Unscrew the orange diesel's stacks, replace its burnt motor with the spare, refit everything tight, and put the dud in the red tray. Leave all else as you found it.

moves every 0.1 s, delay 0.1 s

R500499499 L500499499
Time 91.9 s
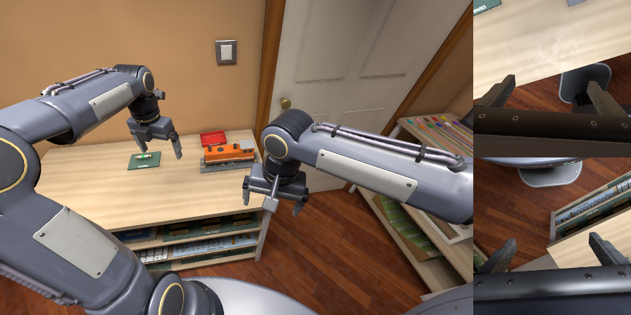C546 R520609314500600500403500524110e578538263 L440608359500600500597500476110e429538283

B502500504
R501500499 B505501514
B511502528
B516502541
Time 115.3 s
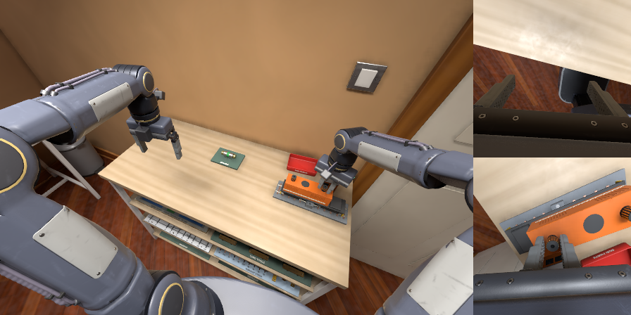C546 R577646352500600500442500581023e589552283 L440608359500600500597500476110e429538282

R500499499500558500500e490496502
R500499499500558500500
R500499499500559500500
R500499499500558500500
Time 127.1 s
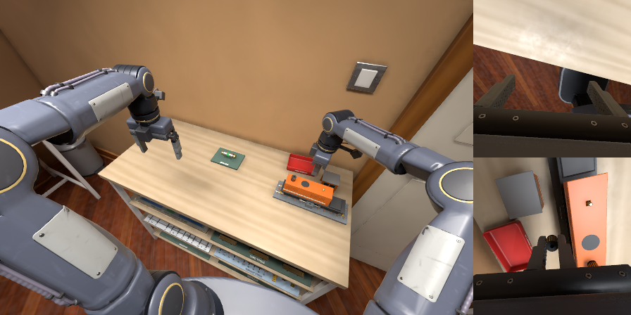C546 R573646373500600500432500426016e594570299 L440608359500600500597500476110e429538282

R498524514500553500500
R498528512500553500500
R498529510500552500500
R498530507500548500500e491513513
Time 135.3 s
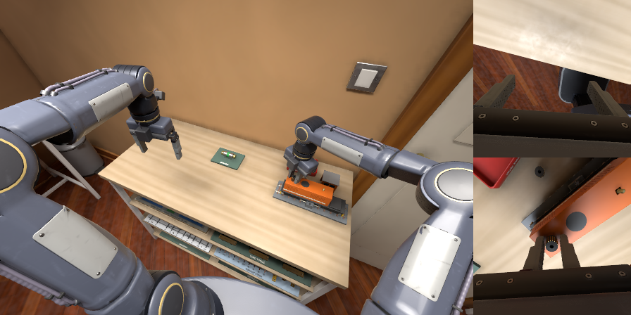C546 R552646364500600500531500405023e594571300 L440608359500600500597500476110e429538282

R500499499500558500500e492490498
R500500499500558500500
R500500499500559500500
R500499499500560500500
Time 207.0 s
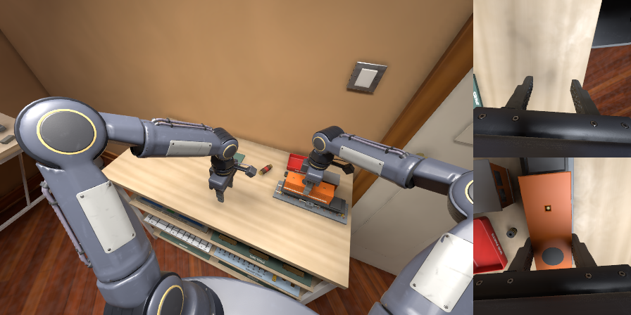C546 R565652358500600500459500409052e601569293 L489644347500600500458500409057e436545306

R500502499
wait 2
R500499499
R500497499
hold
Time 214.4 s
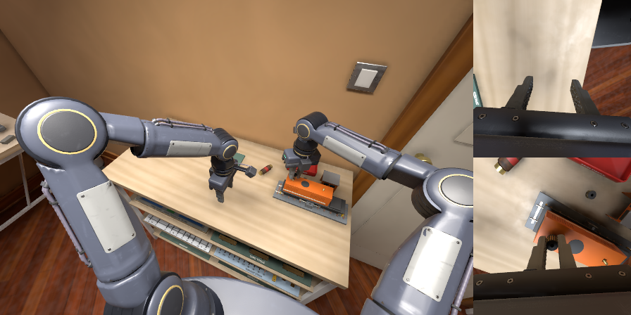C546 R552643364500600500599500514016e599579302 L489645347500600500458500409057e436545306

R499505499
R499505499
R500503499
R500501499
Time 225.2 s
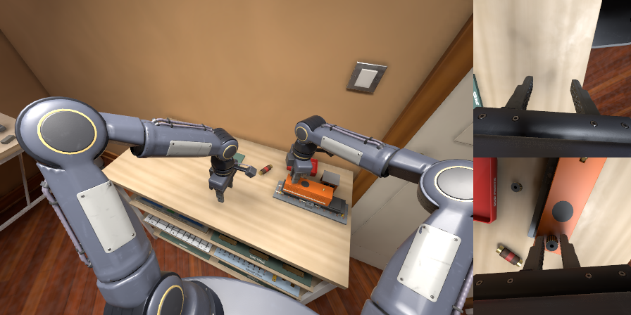C546 R552646364500600500521500402023e595572300 L489645347500600500458500409057e436545306

R500499499501442500500
R500499499500442500500
R500499499500445500486e506512504
R500500499500465500500
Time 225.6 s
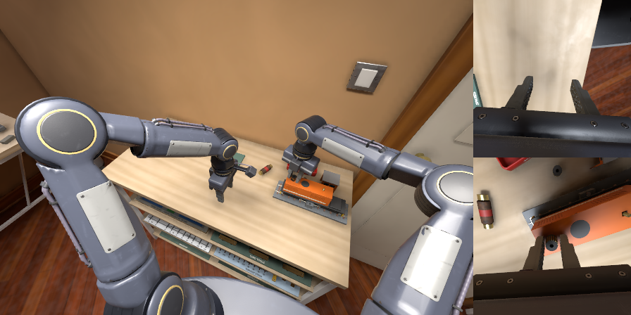C546 R552645364500600500587500451023e598577301 L489645347500600500458500409057e436545306

hold
hold
hold
hold
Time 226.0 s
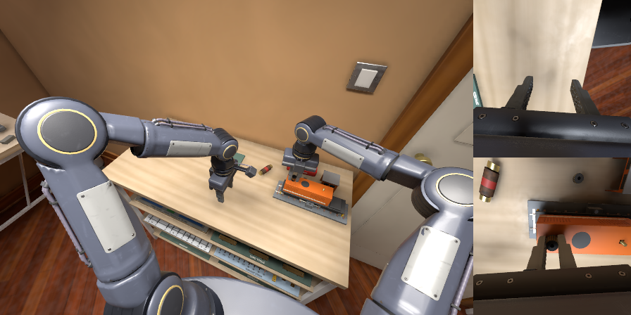C546 R552646364500600500596500470016e598578301 L489645347500600500458500409057e436545306

hold
hold
R500499499500525500500
R500499499500550500500
R500499499500561500500e493490498
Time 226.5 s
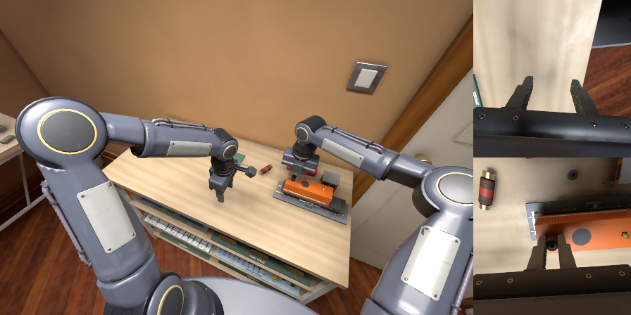C546 R552646364500600500579500439016e597576301 L489645347500600500458500409057e436545306

R500499499500561500500
R500498499500562499500
R500498499500561499500e492489498
R500498499500562500500
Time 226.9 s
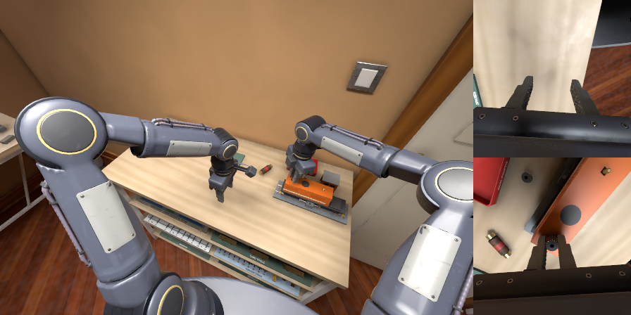C546 R552646364500600500503500400016e594571300 L489645347500600500458500409057e436545306

R501498499500562500500
R501498499500561500500
R500498498500562500500e490491498
R500498498500562500500
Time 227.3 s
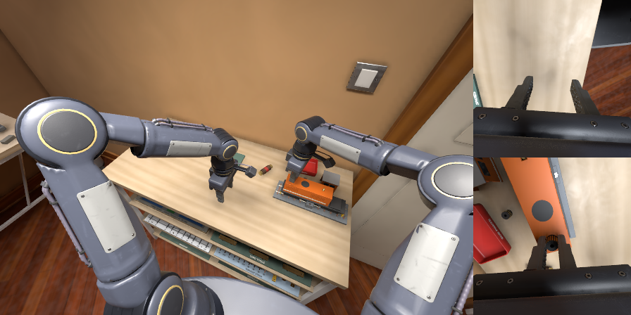C546 R552646364500600500423500436016e590566298 L489645347500600500458500409057e436545306

R500498498500561500500
R500498498500561500500
R500498498500562500500e489491499
R500498498500561500500
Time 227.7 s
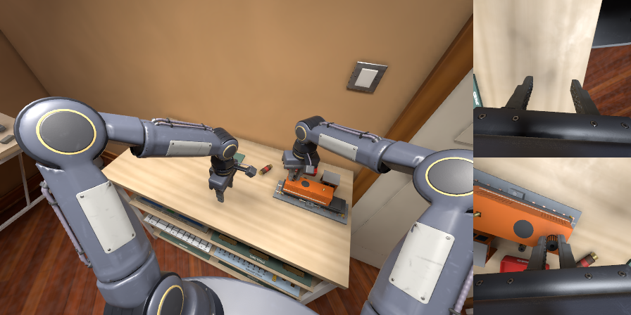C546 R552646364500600500402500520016e585561297 L489645347500600500458500409057e436545306

R500498498500560500500
R500498498500562500500
R500498498500562500500
R500498498500561500500e488494499
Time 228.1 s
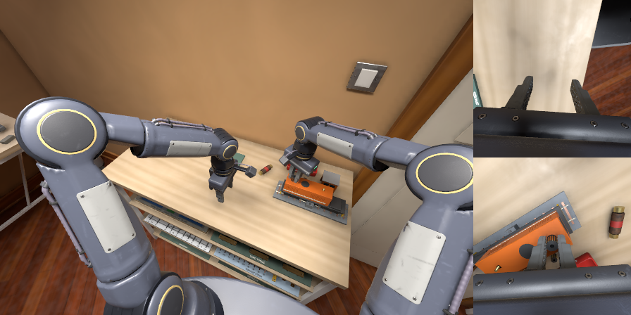C546 R552646364500600500454500589016e579557296 L489645347500600500458500409057e436545306

R499498498500557500510
R499498499500537500507
R499498499500514500500
hold
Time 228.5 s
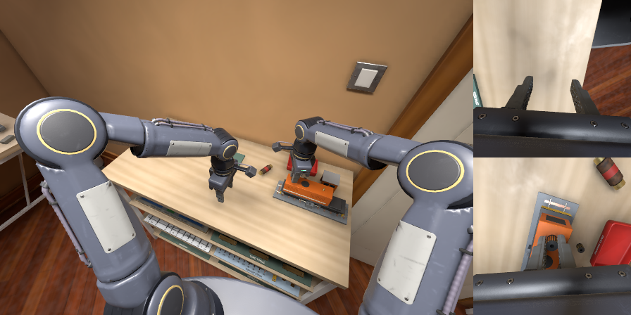C546 R552645364500600500507500600023e576556296 L489645347500600500458500409057e436545306

hold
hold
R500500499500496500500
R500500499500476500500
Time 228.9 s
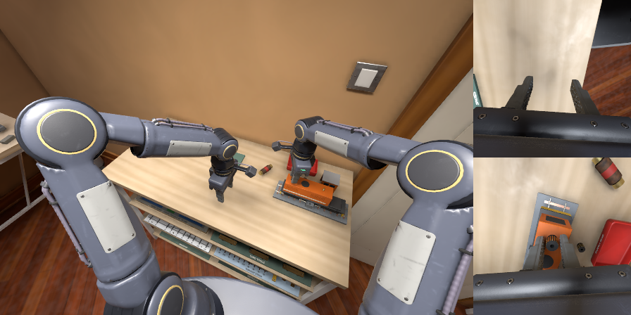C546 R552645364500600500505500600023e576556296 L489645347500600500458500409057e436545306

R500500498500454500500
R501499499500444500500
R500499499500442500500e515510503
R500499499500441500500
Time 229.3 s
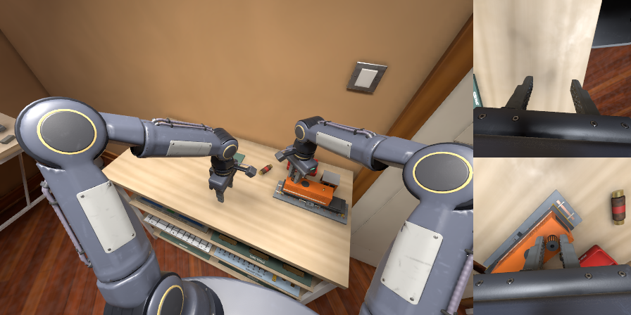C546 R552645364500600500437500578023e581558296 L489645347500600500458500409057e436545306

R500500499500441500500
R500499499500440500500
R500499499500442500500e513511504
R500499499500441500500
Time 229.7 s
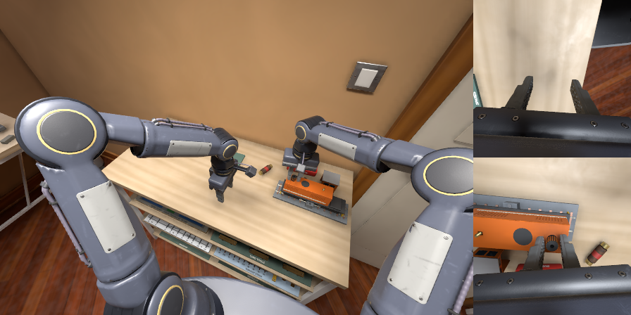C546 R552645364500600500400500503023e586562297 L489645347500600500458500409057e436545306

R500500499500441500500
R500500499500441500500
R500499499500442499500e510513504
R500499499500442499500
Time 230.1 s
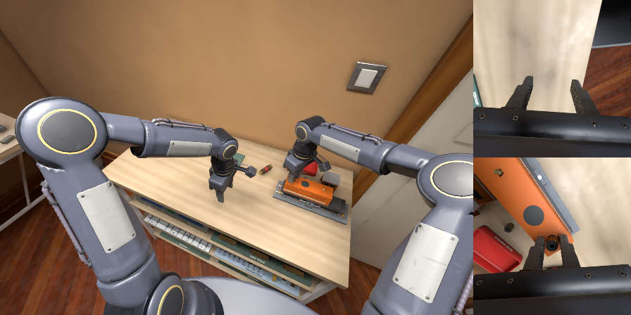C546 R552645364500600500433500426023e591567299 L489645347500600500458500409057e436545306

R500500499500442500500
R500500499500441500500
R500500499500442500500e509513504
R500499499500440500500
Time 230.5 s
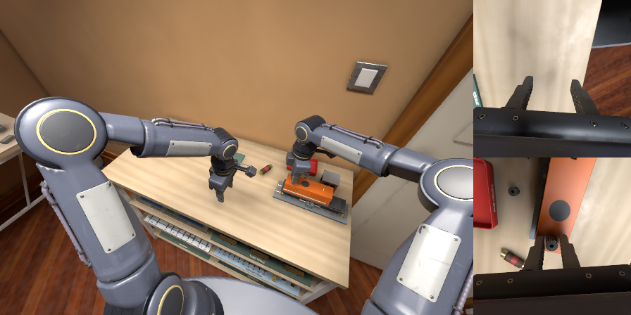C546 R552645364500600500511500401023e594571300 L489644347500600500458500409057e436545306

R500499499500441500500
R500499499500441500500
R500499499500441500500e508514504
R500500499500441500500
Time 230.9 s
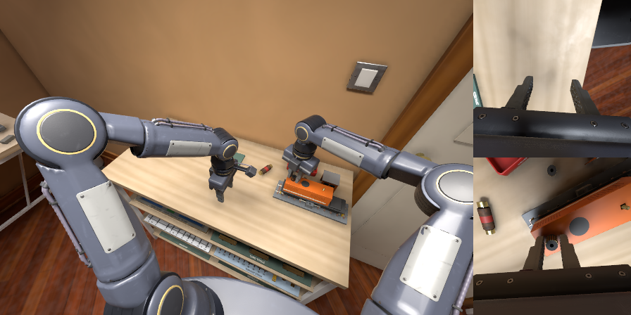C546 R552645364500600500583500444023e597576301 L489645347500600500458500409057e436545306

R500500499500446500477
R499499499500465500500
R500499499500486500500
hold
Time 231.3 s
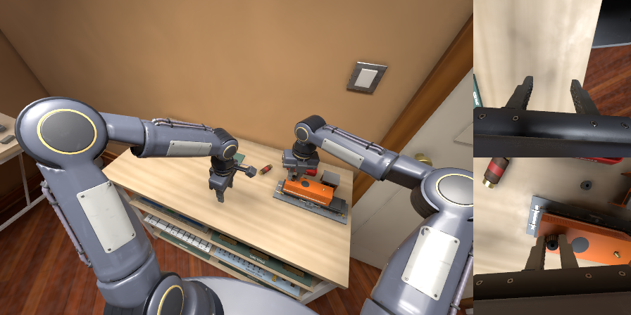C546 R552645364500600500600500493016e599579302 L489645347500600500458500409057e436545306

hold
hold
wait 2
R500499499501524500500e499498500
R500499499501548500500
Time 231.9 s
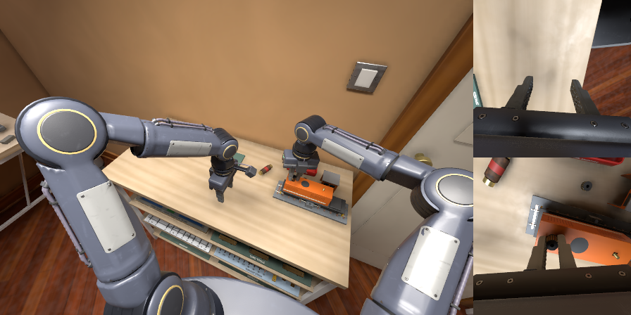C546 R552645364500600500598500481016e599579302 L489645347500600500458500409057e436545306

R500499499500559500500
R500499499500559500500
R500499499500560500500e493491498
R500499499500559500500
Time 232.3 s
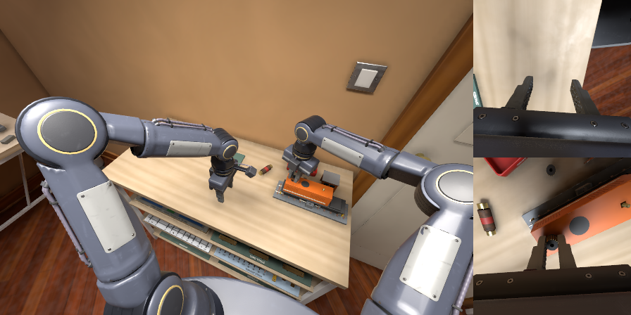C546 R552645364500600500549500413016e596574300 L489645347500600500458500409057e436545306

R500499499500559500500
R501499499500559500500
R501499499500559500500e493491498
R501499499500558500500
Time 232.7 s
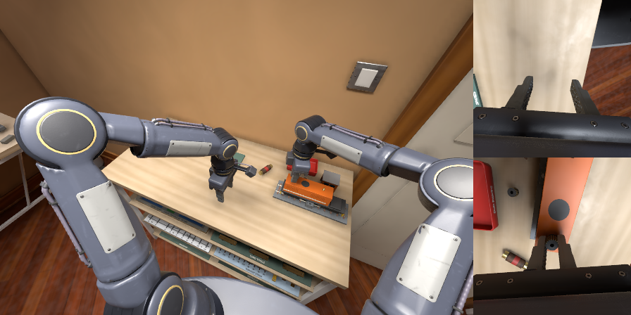C546 R552645364500600500466500406016e592569299 L489644347500600500458500409057e436545306

R501499499500559500500
R500499498500559500500
R500499498500559500500e491491499
R500499498500559500500
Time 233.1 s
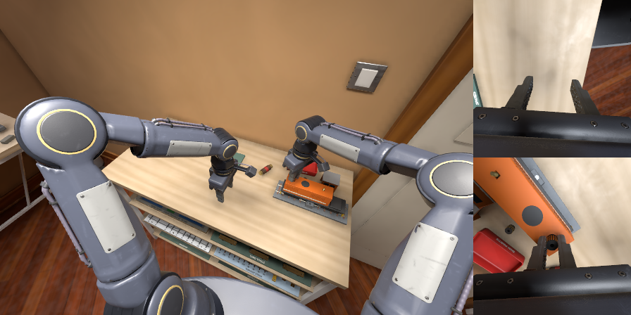C546 R552645364500600500407500464016e588564298 L489645347500600500458500409057e436545306

R500499498500560500500
R500499498500560500500
R500499498500560500500e488493499
R500499498500559500500
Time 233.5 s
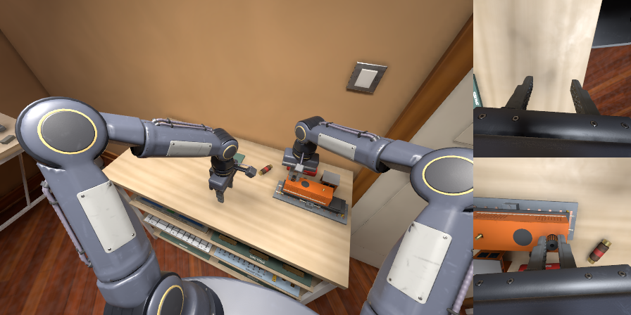C546 R552646364500600500412500548016e583560297 L489645347500600500458500409057e436545306

R500499498500560500500
R500499498500559500500
R499499498500560500500e488494499
R499499498500556500500
